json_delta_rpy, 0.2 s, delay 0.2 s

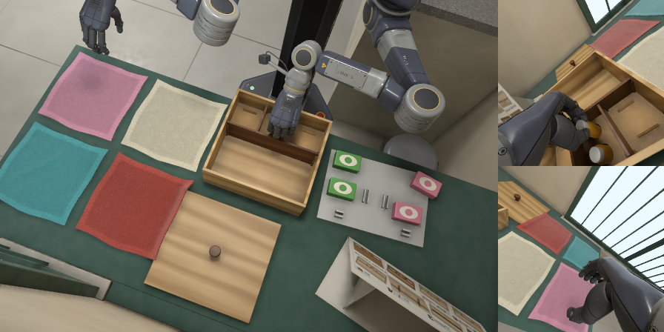R 439 -432 242, 0 0 -100, 100 0 0, 62, tips 15 8 125, 21 85 125, 4 86 125, -12 86 122, -28 89 109. L 416 55 103, 0 0 -100, -100 -4 0, 12, tips 16 -32 124, 22 -57 125, 3 -60 126, -13 -53 121, -27 -54 109. Base. Camera 949 132 1130, -35 -9 -93, -40 91 7

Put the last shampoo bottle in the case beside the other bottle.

{"left": {"position": {"x": -0.1, "y": 0.1, "z": -0.8}, "grip": 0.00}}
